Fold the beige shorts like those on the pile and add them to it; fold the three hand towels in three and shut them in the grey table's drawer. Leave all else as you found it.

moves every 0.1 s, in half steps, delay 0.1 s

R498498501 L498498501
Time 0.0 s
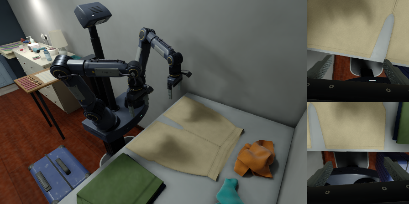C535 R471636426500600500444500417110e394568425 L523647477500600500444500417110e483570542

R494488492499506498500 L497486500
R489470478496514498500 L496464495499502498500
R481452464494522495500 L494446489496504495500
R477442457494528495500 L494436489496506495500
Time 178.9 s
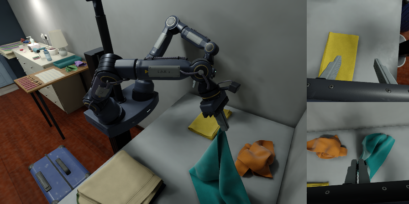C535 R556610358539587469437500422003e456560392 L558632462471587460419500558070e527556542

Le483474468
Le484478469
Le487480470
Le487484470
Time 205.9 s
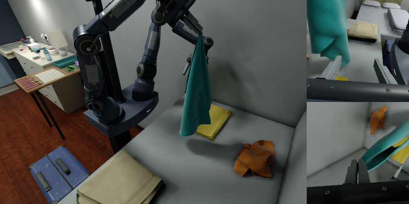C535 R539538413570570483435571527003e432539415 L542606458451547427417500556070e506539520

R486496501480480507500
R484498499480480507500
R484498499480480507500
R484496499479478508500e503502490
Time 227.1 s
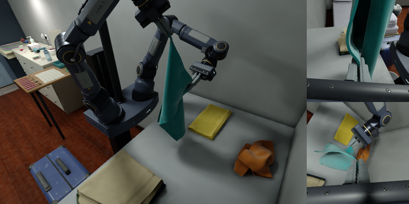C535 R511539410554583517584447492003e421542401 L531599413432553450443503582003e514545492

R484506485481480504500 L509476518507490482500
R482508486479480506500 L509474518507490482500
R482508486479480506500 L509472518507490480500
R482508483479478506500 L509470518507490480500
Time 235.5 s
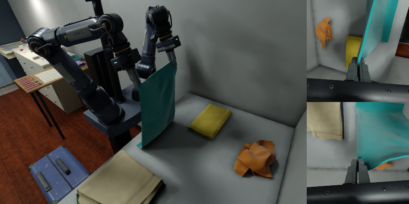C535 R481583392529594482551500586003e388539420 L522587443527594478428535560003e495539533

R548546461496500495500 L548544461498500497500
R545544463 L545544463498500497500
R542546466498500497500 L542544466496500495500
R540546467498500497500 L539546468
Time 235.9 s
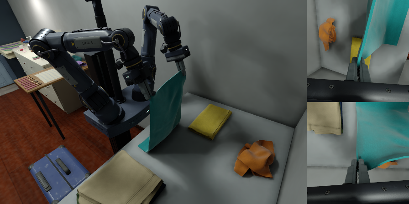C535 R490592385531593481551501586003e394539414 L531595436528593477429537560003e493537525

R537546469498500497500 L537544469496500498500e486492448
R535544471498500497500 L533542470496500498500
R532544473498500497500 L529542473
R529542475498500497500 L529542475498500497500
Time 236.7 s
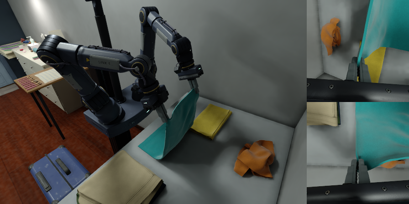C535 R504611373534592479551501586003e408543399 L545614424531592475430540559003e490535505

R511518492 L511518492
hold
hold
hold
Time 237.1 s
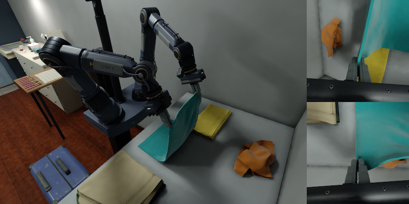C535 R507615371535591478551501586003e411544396 L547618422531591473430541559003e491536501

hold
hold
hold
hold
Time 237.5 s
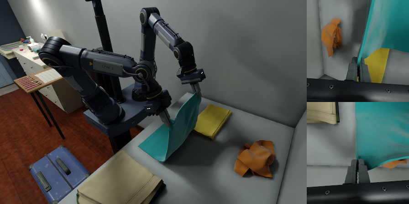C535 R507615371535591478551501586003e411544396 L547618422531591473430541559003e491536501

hold
hold
hold
hold
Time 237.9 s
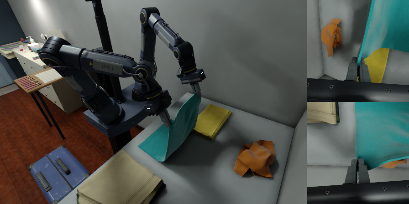C535 R507615371535591478551501586003e411544396 L547618422531591473430541559003e491536501

hold
hold
hold
hold
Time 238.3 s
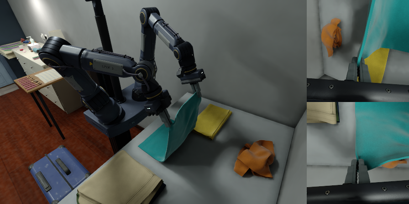C535 R507615371535591478551501586003e411544396 L547618422531591473430541559003e491536501

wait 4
R506510495 L508510494
R516522488 L518522487
R521530484500502500500 L524530482500502500500
R521530484 L526530481
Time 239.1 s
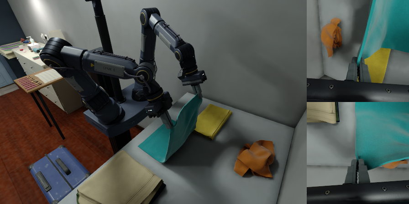C535 R508617370535591478551501586003e413545395 L549620420531591474430541559003e492537498

R521534484 L527534482499502498500
R522536483500502500500 L526538481499502498500
R524540482 L527542479
R526544481498502501500 L528546481499502498500
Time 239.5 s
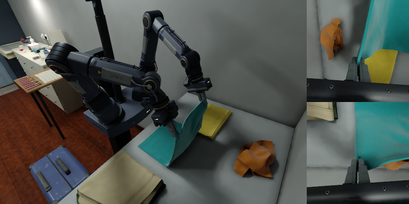C535 R514626365534591478553501585003e421549388 L555629415531591473431541560003e497540487

R524548479e537528469 L530548480
R526550481500502500500 L530552480
R527556479503502500500 L532558479
R526556481502500503500 L530558480e529534453
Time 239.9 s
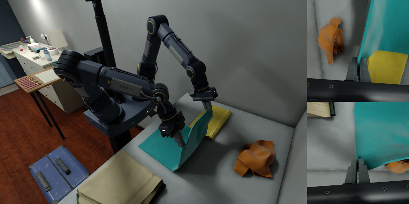C535 R519635361533592477554502584003e427553384 L561639411531591473432541561003e502544480

R514556489502500503500 L520556490501500502500e524530459
R501554502502500503500 L506552501e518524471
R482550519504500505500 L488546514500500503500e512514486
R465548534504500505500 L473544528504500505500
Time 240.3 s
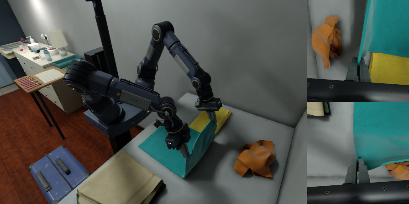C535 R522649359530593480554501584003e434560379 L565653408530592474431540561003e507551472

R454546542504500505500 L467540535505500506500
R452544546505500504500 L463540538504502505500
R456546541504500505500 L467542535504500505500
R464546535504500505500 L470542530
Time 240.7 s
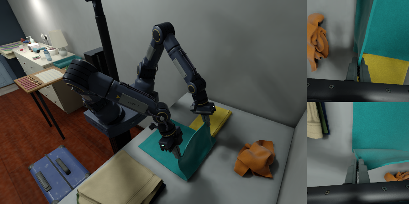C535 R514658366528594482554500584003e433558380 L559661414526593476430536562003e507551472

R469548531504498505500 L472542526502500503500
R469548529504498505500 L474542525
R471544527504500505500 L474542525502500503500
R472540526 L474538522
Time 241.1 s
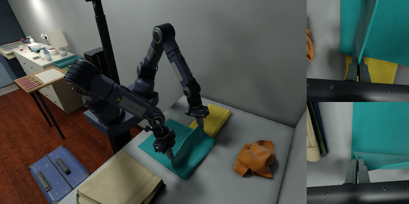C535 R506670373524596485553500585003e435560379 L553671421524594478429533563003e508553469

R474538525502500503500 L476536521504500502500
R475536524 L477532520504500502500
R478534521502500503500 L480528520504500505500
R479528518 L482526519504500505500
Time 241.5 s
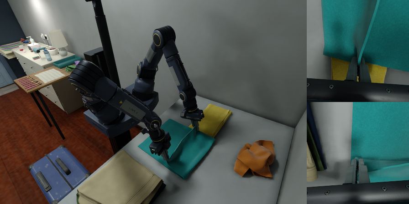C535 R502677377522597487553499585003e438560379 L549678424523595480429531563003e508555466

R487516512 L488516511502500503500
hold
hold
hold
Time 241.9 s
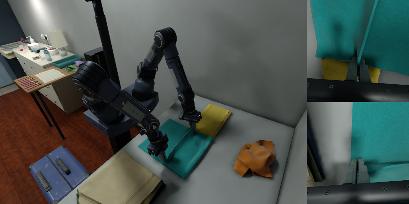C535 R499681380521597488554499584003e440561380 L546682426521596482428528564003e509556465

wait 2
R500498500
hold
R500500500
hold
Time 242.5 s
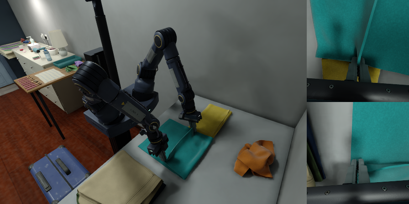C535 R499681380521597488554499584003e440561380 L546682426521596482428528564003e509556465

hold
R494500502500500500521 L493494508501500502521
R490500503503500500528 L487488512501500502528
R484500502 L482490516501500502500
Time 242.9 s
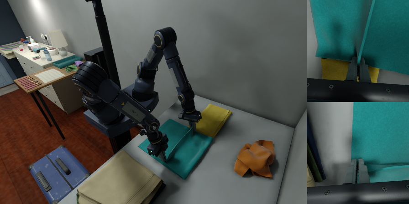C535 R498681379521597488553498584003e440561379 L545681427520596482428527564003e508555466

R482498499501500502531 L482494519502500503531
R480498497502500503500 L480496520504500505500
R482498499502500503516 L479498518502500503512
R483496500 L480498517502500503500
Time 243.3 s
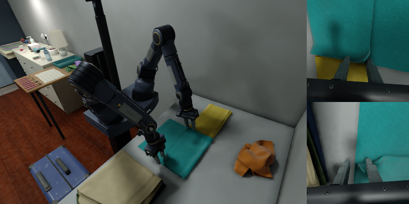C535 R495681379520598490553498584036e437561378 L541680431518597484427524564036e507553468

R484496502 L480496517
R486494505501506502500 L482494516502500503500
R489492508504512502504 L483492518502500503504
R490488510506514501500 L483490518502500503500
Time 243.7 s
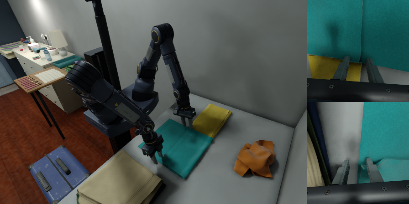C535 R492680379518598490556498583040e435560379 L538679434516598485427522565040e506552469

R487484510506514501500 L482488516504500502500
R487482510504514502500 L482484516505500504500
R489482508503512500500 L485484514504500505500
R493488508503508500500 L490490510
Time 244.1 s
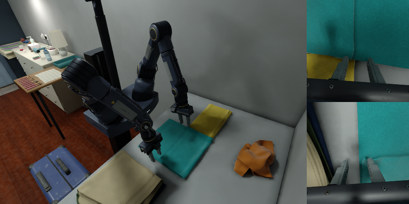C535 R490677381517598492564495576040e432558380 L534676437514598488427518565040e504549472

L496496505500500500503
hold
hold
hold
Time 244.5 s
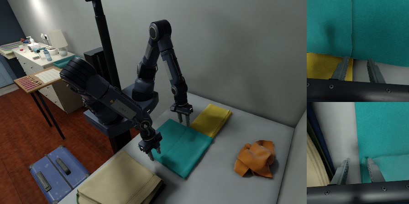C535 R489676381516598493566495575040e431557380 L533676438513598488427518565043e504548474

hold
hold
R493488510500514500503 L490492507501500502500
R487480520503528500504 L484484512e486488511
R487476525504534502500 L479480516501500502500e482486513
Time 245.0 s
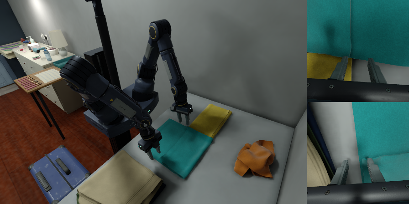C535 R488675383516598492571494570040e431556381 L532675438513599489426517566043e503548474

R487478525504536502505 L481482514502500503503e485488514
R487480522506536501500 L482486513
R487482522506534501500 L482488516502500503500
R485484524504534502500 L481488514
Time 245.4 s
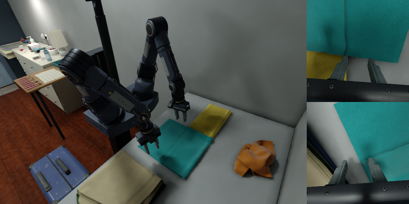C535 R486671387513599492587493549045e430552386 L528671441511599490426515566044e500545477

R485486524504536502500 L482488513501500502500
R484490522506534501500 L482492513502500503500
R484492522506534501503 L484492515
R486494521504534502500 L484494515501500502500
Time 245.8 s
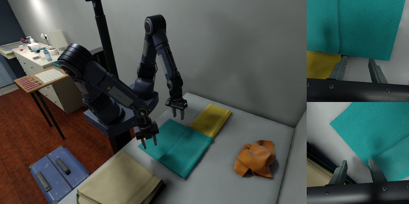C535 R482668392510599493597492525045e428549390 L525669444509599492426512566046e498543480

R486496521504534502500 L482498513503500500503
R484498522503536500500 L482500513502500503500
R484500522504536499500 L482500513
R486500521504534499500 L484500515501500502500
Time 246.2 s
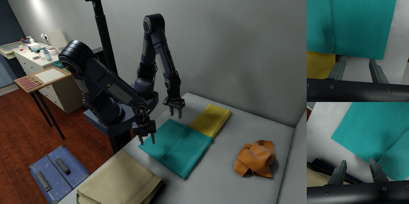C535 R479668396508599493600492499048e428547393 L521669447508599493426510566049e496542482

R484502519502534499500 L485502514
R484504519502536499500 L485504514
R484506519504534499500 L485504514501500502500
R486508518504534499500 L484506512
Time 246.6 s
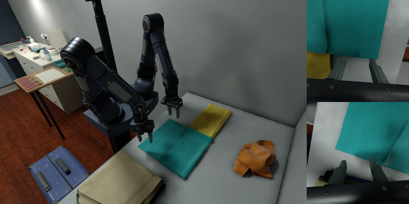C535 R476669400507600494595492470048e429545396 L518670450507600494426509566049e495541483

R484510519504536499500 L484508512
R484512519503536500500 L485510514501500502500
R484514519502536499500 L485510514
R485516516502534499500 L485512514
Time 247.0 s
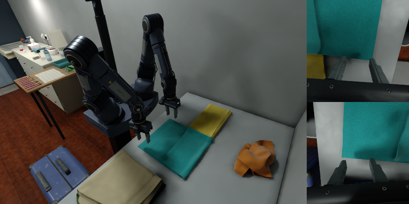C535 R473671404506600495585492448048e431545398 L515672452506600495426508566049e495542482

R485516516504532499500 L485512514501500502500
R490510513503520500500 L492508509
hold
hold
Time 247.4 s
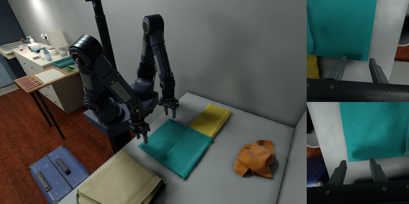C535 R471674406505600495574493433048e435545401 L513674454505600495425507566049e495542481

L498498501
R498500501 L498500501
R498510501 L497510502
R498520504 L496522505
R498530504 L496530505
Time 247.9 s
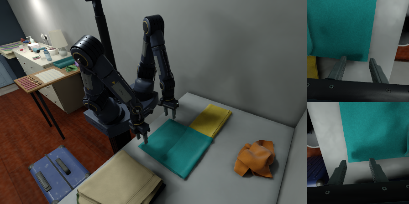C535 R471676406505600495574493434048e436545401 L513676454505600495425507566049e496543480

R498534504 L496534505
R497536502 L496536505
R497534502 L498534504
R500532503 L497530502
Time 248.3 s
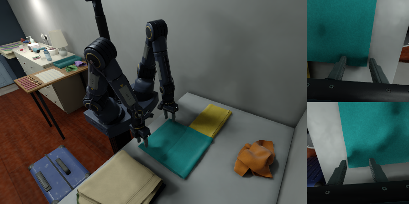C535 R471683407505600495574493434048e447548403 L513683454505600495425507566049e499547472

R500524503 L497526502
R498514501 L497516502
L498504501500500500497
hold
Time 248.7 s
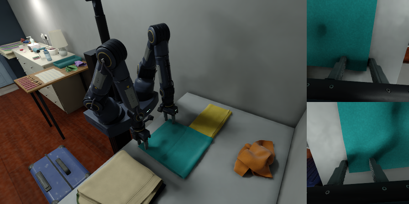C535 R471687407505600496575494434048e455551406 L512687455505600495425507566049e502551467

hold
hold
hold
hold
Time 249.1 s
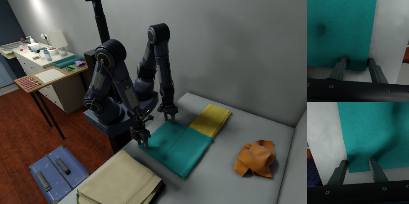C535 R471687407505600496575494434048e455551406 L512687455505600496425506566046e502551468

R500504500499500498490 L500504500499500498490
R500504500499500498490 L500504500499500498490
R500504500499500498490 L500504503500500500503
L500504503500500500500
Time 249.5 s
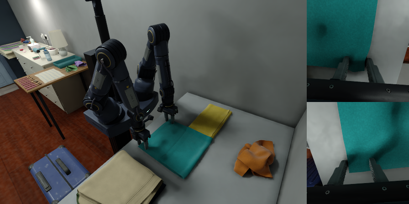C535 R470687408504600496575494434042e455551406 L512687455505600495426507566037e501551467

hold
hold
R503504498500500500490 L498504504500500500490
R505504496500500500490 L500504503500500500490
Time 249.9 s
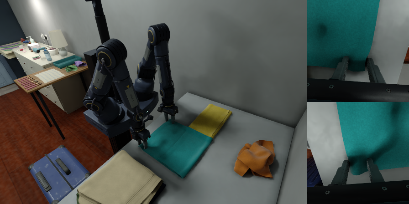C535 R470687407505600496574494434038e455551407 L513687454505600495425508566040e502551468

R506504495499500498490 L502504499500500500490
R510504493 L503504498
R513504490 L506504495
R513502488 L508504494
